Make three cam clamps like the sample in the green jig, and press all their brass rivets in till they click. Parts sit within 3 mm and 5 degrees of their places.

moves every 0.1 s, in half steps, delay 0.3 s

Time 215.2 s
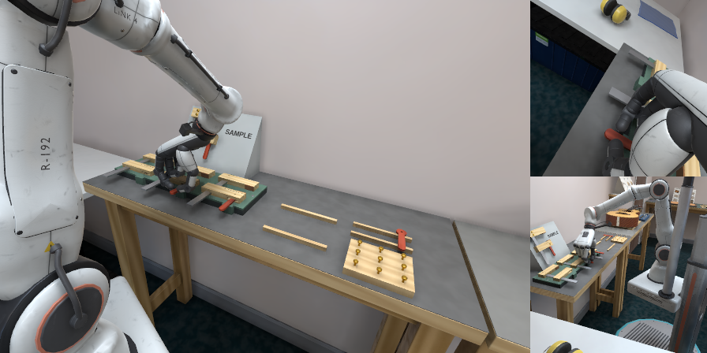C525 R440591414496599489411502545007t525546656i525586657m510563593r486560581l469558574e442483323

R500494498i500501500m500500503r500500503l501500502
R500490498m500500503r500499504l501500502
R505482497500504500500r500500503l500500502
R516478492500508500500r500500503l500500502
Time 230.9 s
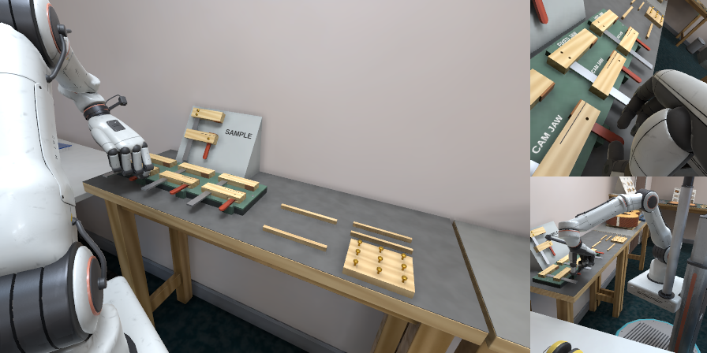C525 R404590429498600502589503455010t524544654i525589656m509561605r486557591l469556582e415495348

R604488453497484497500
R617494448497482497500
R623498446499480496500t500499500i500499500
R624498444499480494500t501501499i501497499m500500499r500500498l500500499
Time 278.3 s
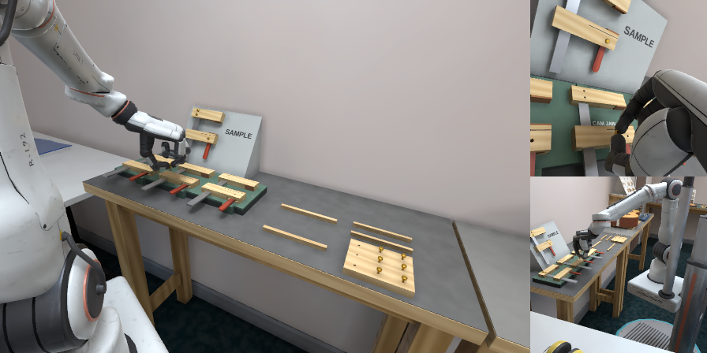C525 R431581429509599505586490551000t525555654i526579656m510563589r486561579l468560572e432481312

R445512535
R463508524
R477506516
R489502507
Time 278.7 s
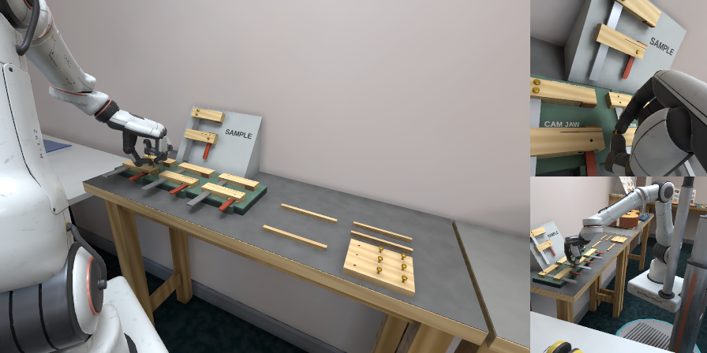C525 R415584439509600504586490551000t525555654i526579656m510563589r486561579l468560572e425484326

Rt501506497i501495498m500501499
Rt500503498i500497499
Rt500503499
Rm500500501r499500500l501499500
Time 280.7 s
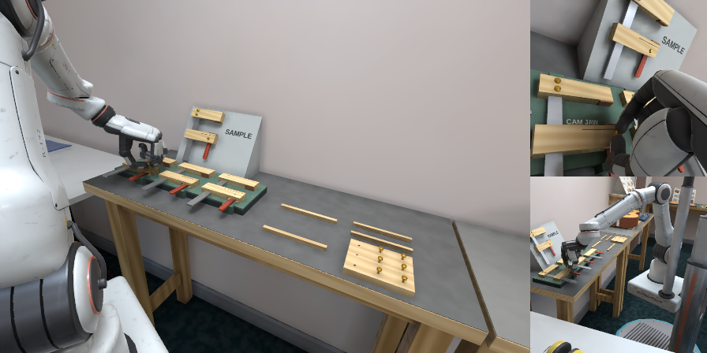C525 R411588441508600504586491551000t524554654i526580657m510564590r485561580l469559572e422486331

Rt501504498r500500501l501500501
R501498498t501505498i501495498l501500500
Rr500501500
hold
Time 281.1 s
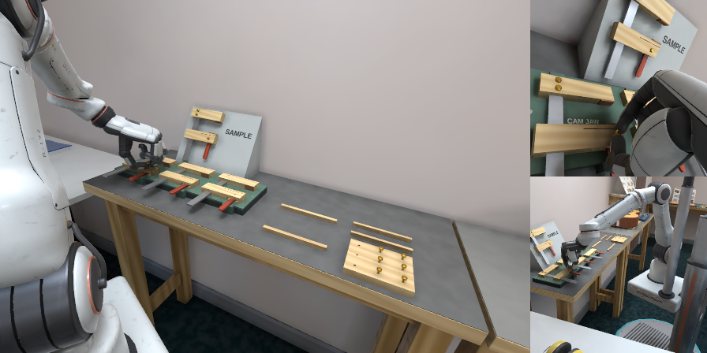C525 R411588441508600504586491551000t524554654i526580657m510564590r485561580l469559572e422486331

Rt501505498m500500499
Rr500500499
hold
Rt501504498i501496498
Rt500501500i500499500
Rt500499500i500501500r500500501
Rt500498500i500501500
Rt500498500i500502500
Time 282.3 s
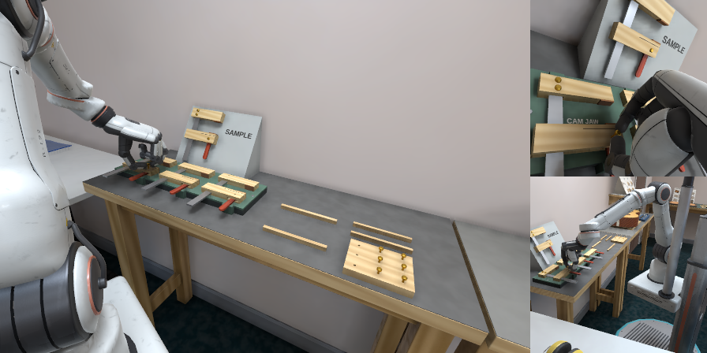C525 R411588441508600504586491551000t524552654i526582657m510564589r486561581l469559573e422486331

Rt500499501m499499508r500499506l501498507
R502496500m499500509r500500506l501499504
R502488500i500500499m499501505r500501505l500499503
R501480498m500500503r500500503l500500502
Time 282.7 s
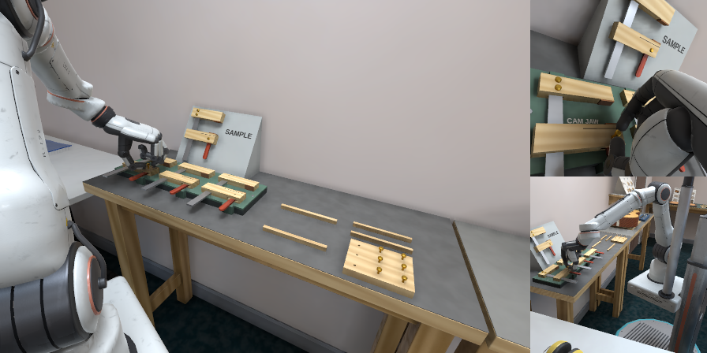C525 R411588441508600504586491551004t524549654i525585657m509563595r486559585l469556577e422486331

R501478498m500500503r500500503l500500502
R500480498t500504500i500496500m500499506r500497504l501500505
R498486500t500505500i501495500m500499505
R497492503
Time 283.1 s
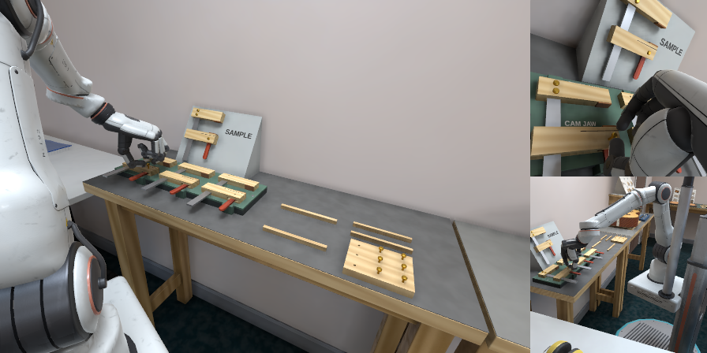C525 R411585441508600504586491551004t524549655i525586657m509563600r486560590l469556580e422486330

R499498502t500503500i501495500
Rt500503500i500495500
Rt500503500i500495500
Rt500504500i500495500
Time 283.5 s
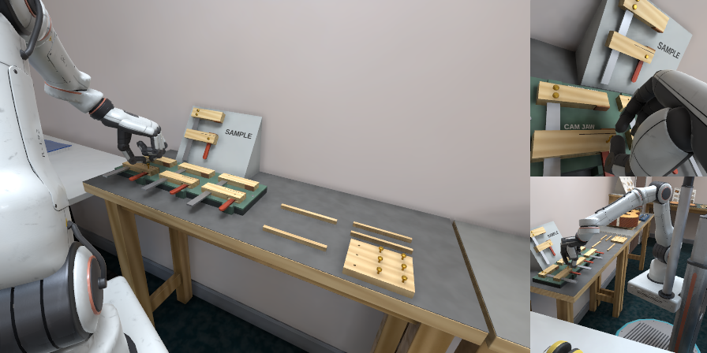C525 R410583442508600504586491551000t524553655i526581657m509562605r486557594l470556584e422485330

Rt500504500
Rt500501499i500498499
R501500498t500504497i501495497m500500498r500500497l500500498
R501504498t500502498i501496498m500499495r500500496l501500496
R502508500r500500496
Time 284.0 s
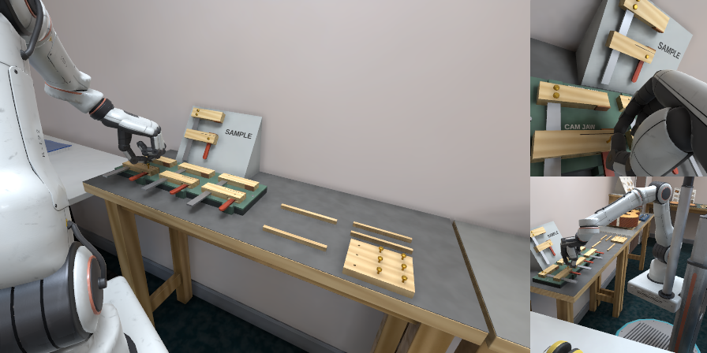C525 R410583442508600504586491551000t524557655i526576658m509562605r486557594l470556585e422486330

R502512500m500500495r500500496l501501496
R501512498r500501497l500501497
R501512496m500501497r500501497
R499514496t501505498i501496498
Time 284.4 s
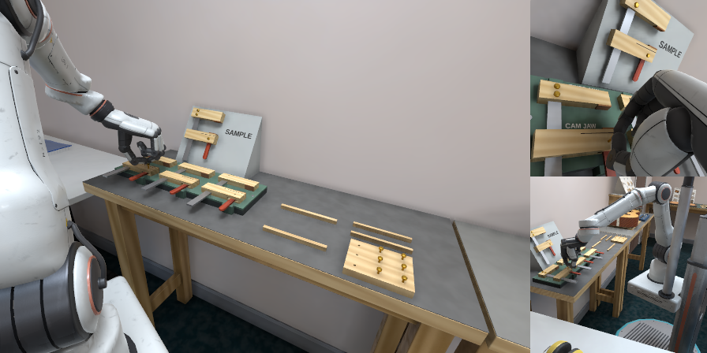C525 R410585442508600504585491551000t524557654i527575657m509561601r486557590l470556581e422486330

R500514498t501508497i501493497m500501497r499501497l500501498
R501514498t501509496i501492496m500500496r499501496l500501497
R503516497m500500496l501501497
R501520498m500500496r500501496l501501497
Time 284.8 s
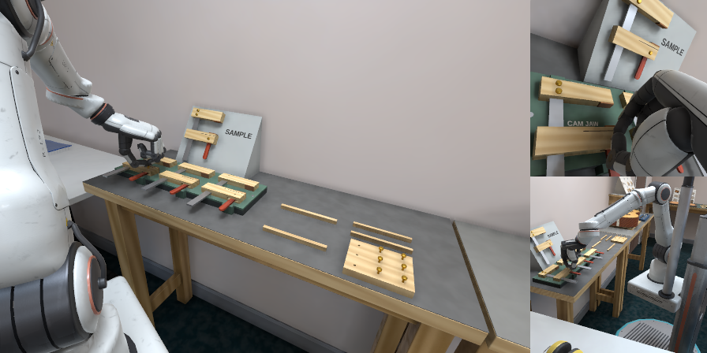C525 R410587442508600505585491551000t524558654i527574656m509562597r486558587l470557578e422486331

R501522496m500501496l500501497
R503524495r500501497
R503522497m500501498r500502498
R503526497
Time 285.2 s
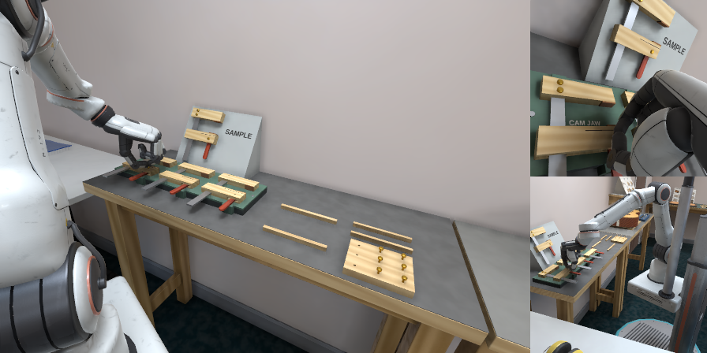C525 R410588442507600505586491551000t524558653i527574655m509562592r486559582l469559574e421486331

R501498498m500501499
R501498498
Rr499501499
hold
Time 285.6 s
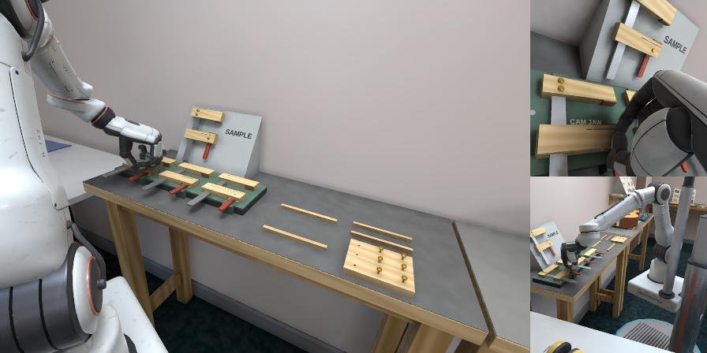C525 R410589442507600505585491551000t524558653i527574654m509564590r486560580l469559573e421486332

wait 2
R501486496
R501474496
R502478500
R502492500
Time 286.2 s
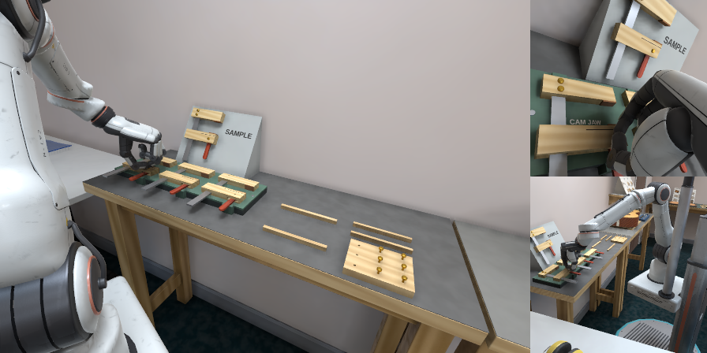C525 R410588442508600504586491551000t524558654i527574655m509564589r485561579l469559573e421486332

hold
hold
R513498493
R525498485t501504498i501497498m500500503r500499502l501499502
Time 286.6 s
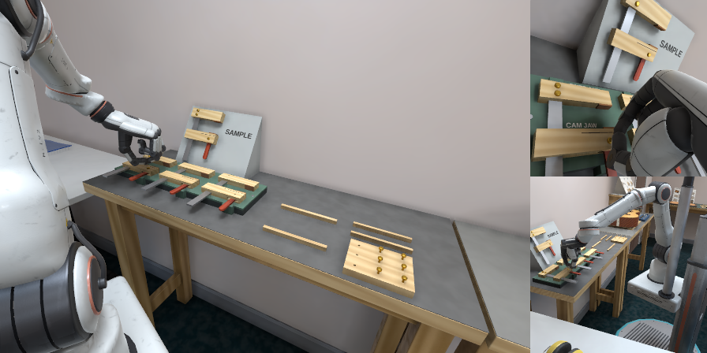C525 R410585442508600504586491551000t524558654i527574656m509564589r485561579l469559573e422486330

R543498475t501497500i500504500m500499506r500499506l501497508
R561498464500502500500t500491501i499510501m500496512r501495510l501498506
R587498451i499510501m499498512r501497511l501498509
R602498445500502500500i499507501
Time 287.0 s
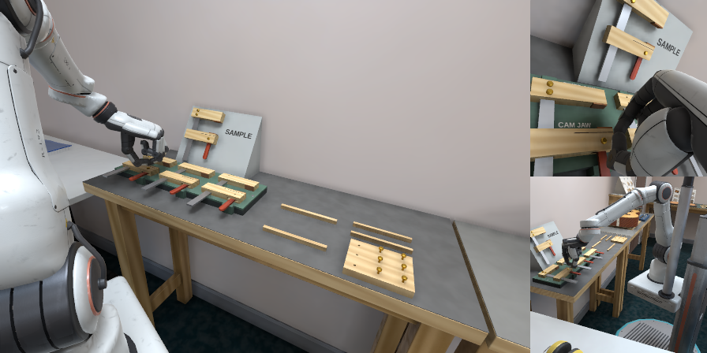C525 R414585440508600504585491551000t524558654i527574656m509564590r485560580l469558574e423485329

R612498439t500498500m499502505r499501504l501499504
R616500436500504500500m500501503r499500502l501500502
R614498436m500500502
R614498436r500500501
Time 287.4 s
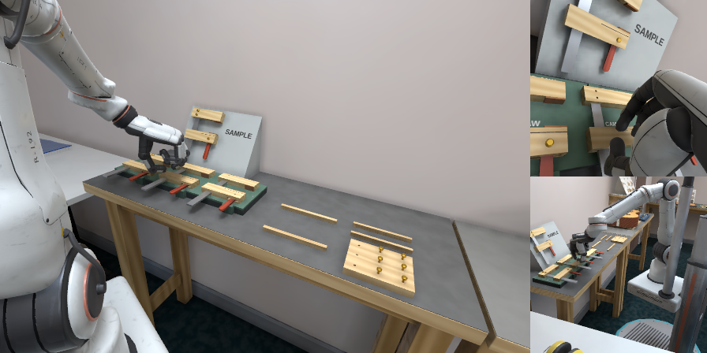C525 R434585430507600504586492550002t524549655i526585657m509561603r486557592l470556583e430482317

R618498435499504496500
R616498436
R616498436499504496500
R616498436
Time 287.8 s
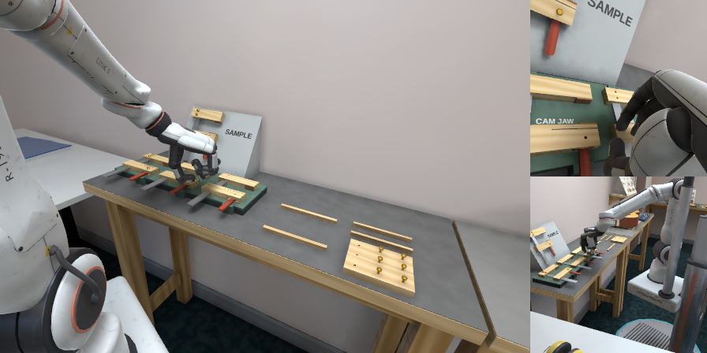C525 R459585416506600504587493549003t524549655i526585657m509562605r486557594l470556585e435481300

R618498435500504498500
R618498435
R614498438501504496500
R618498435
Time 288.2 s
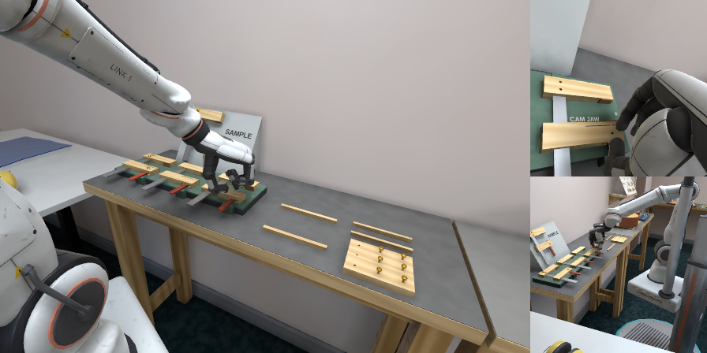C525 R485585402506600504588493548003t524549655i526585657m509562605r486557594l470556585e431482288

R618498435499504496500
R616498438499504496500
R620496435499504494500t500501500
R618496435499504496500
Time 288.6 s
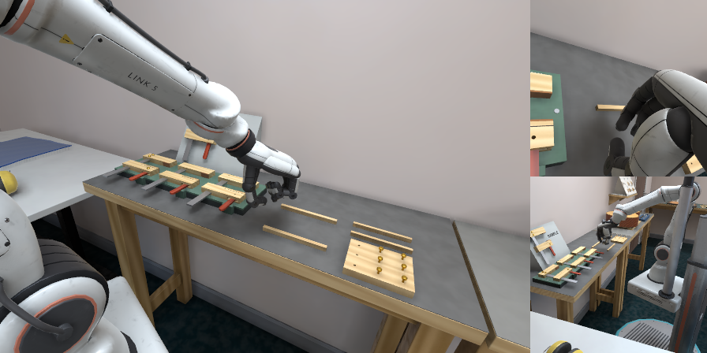C525 R510585389505600505588493546003t524549655i526585657m509562605r486557594l470556585e424482288

R618498435499504496500
R618500435499504496500
R614500436499504496500
R608500440499504496500
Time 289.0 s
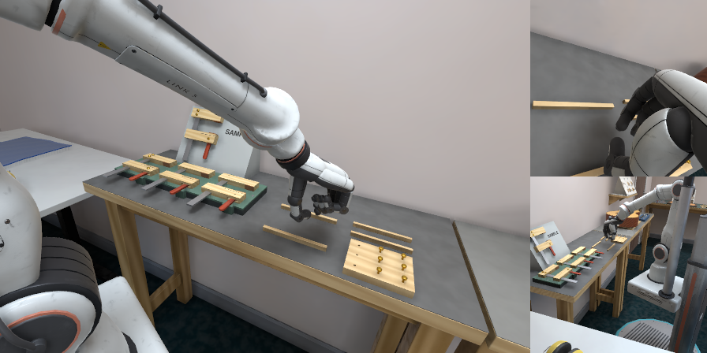C525 R536585375505600505589493545002t524550654i526585657m509562605r486557594l470556585e427481297

R591502450499504496500
R574502459
R550502471
R531500484
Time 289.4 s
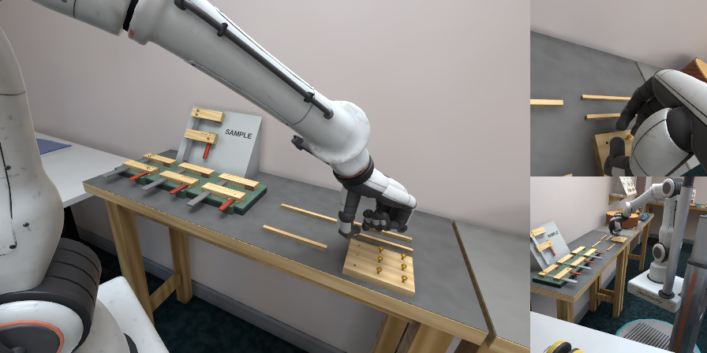C525 R560585362506600504590493543002t524550654i526585657m509562605r486557594l470556585e439481305

R515500494
hold
hold
hold
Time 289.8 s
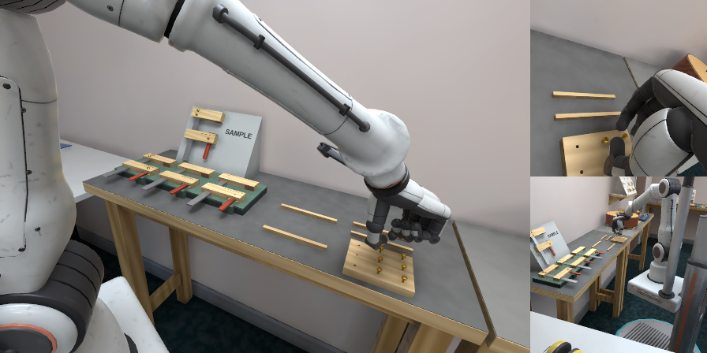C525 R570586357507600504590492542002t524550654i526585657m509562605r486557594l470556585e448481307

hold
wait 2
R496500501
hold
hold
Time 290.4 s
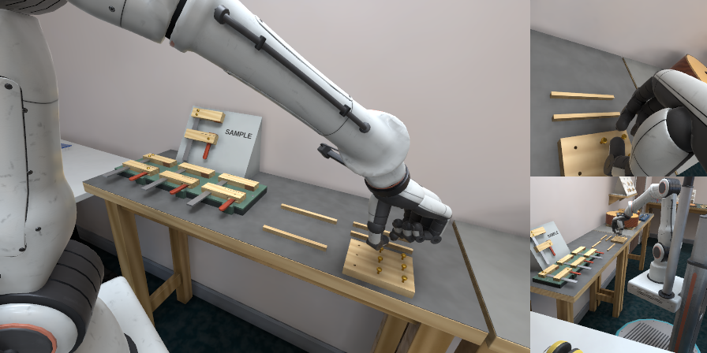C525 R570586357508600504590492542002t524550654i526585657m509562605r486557594l470556585e448482307

hold
R498504500
R499512502
R497520505
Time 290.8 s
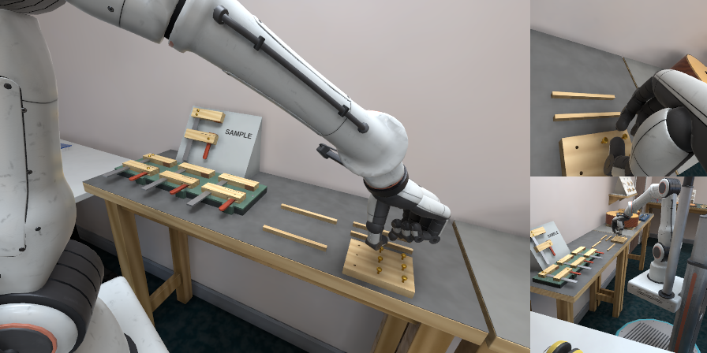C525 R570586357508600504590492542002t524550654i526585657m509562605r486557594l470556585e448481307

R498526507
R497526505
R498524500
R500516498
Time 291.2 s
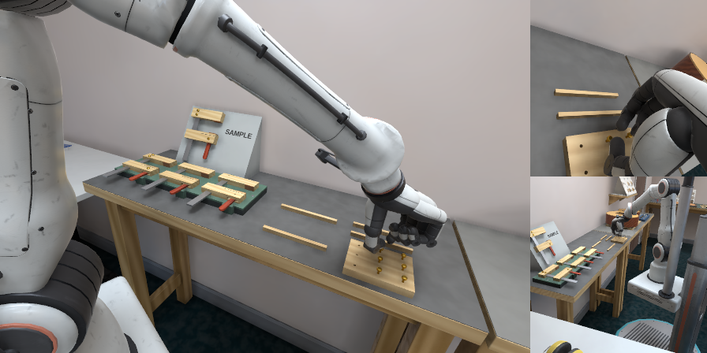C525 R569590358507600504590492542002t524550654i526585657m509562605r486557594l470556585e449482308

R500510498
hold
hold
Rt500501501i500498500
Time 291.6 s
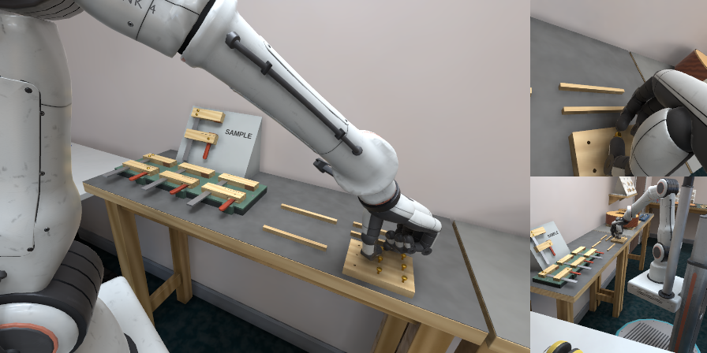C525 R569594358507600504590492542002t524550654i526585657m509562605r486557594l470556585e451482309

Rt500503501i500496500
Ri500496500
Rt500504500i500495500
Rt500499500i500498500
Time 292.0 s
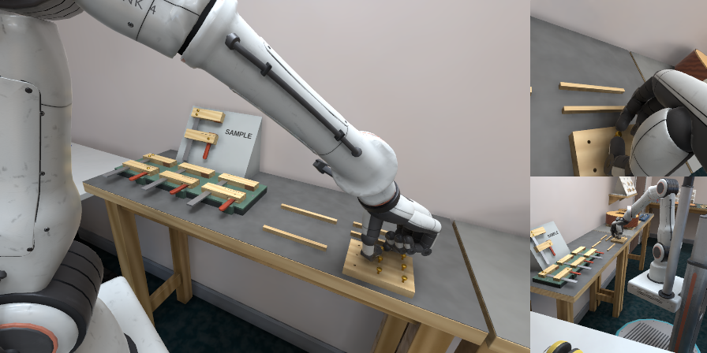C525 R569594358507600504590492542001t524551654i526584657m509562605r486557594l470556585e451482309

Rt500501499i500497498m500500499r500500499l500500499
Rt501505497i501494496m500500496r500500496l500500496
Rt501508496i501492495m500500495l501500496
Rm500500495r500500496l501501496
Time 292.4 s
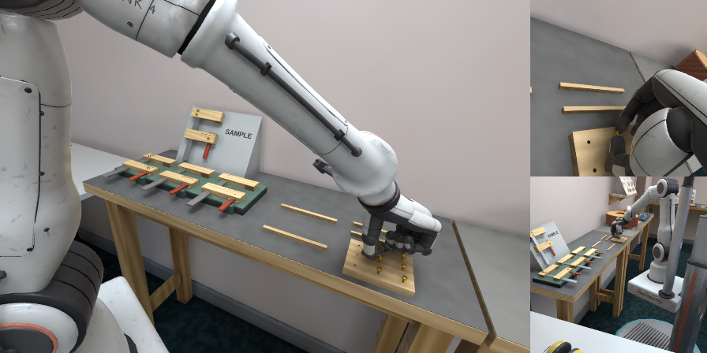C525 R569594358508600504590491542000t524553655i526581657m509561605r486557594l470556585e451482309

Rt501508497i501493497m500500495r500500496l501501496
Rm500500496r500500496
Rm500500496r500501496l500501497
Rm500500496r500501496l500501497
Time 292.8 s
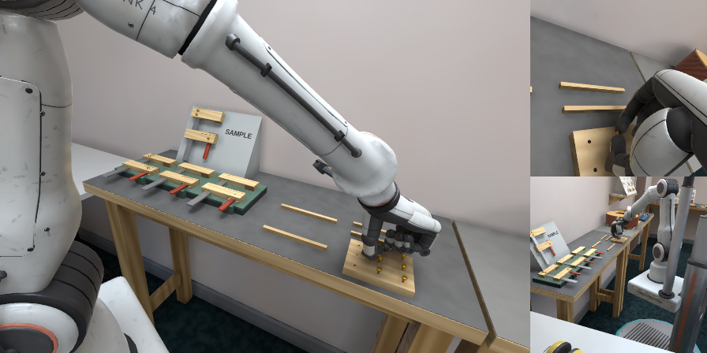C525 R569595358507600504590492542000t524554653i526580656m509562600r486557589l470556580e451482309

hold
R500494500m500500496r500501496l500501497
R500488498
R500480498m500501497r500501497l500501497
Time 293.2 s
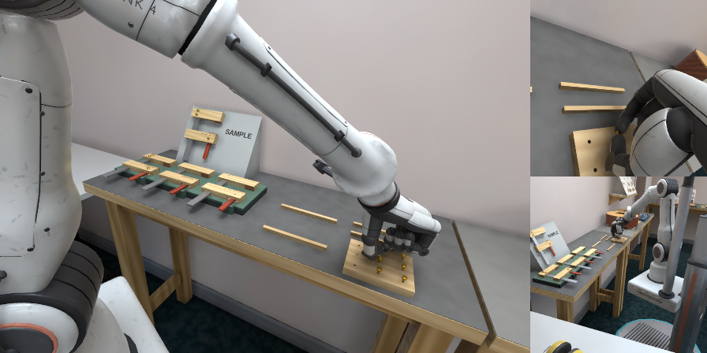C525 R569595358507600504590492542000t524554654i526580656m509562594r486557584l470558576e451482309

R498478499m500502498r499502498l500501498
R490482502
R481486505
R467480506m500501499r500502499
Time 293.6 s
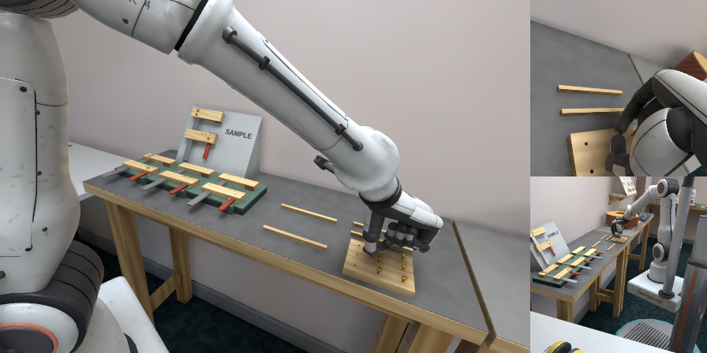C525 R569592358508600504590491542000t524554654i526580656m509562591r486558581l469559573e450482308

R451472510
R435468519
R422470528
R417474538
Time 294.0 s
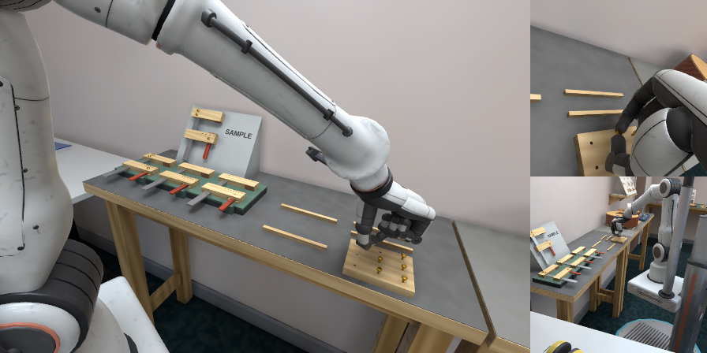C525 R564588360508600504590491542000t524554654i526580656m509564589r486560580l469559572e445481307

R415480546
R415490555
R416496560
R415500565
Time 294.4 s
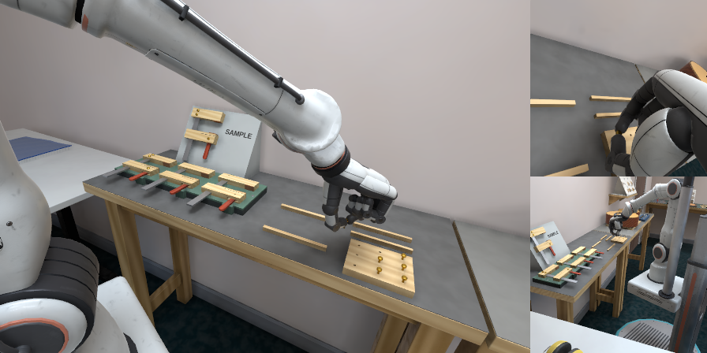C525 R547581366509600504590490542000t524554654i526580656m509564589r486561579l469559572e431481301

R413502565
R415502563
R413500565
R415502565
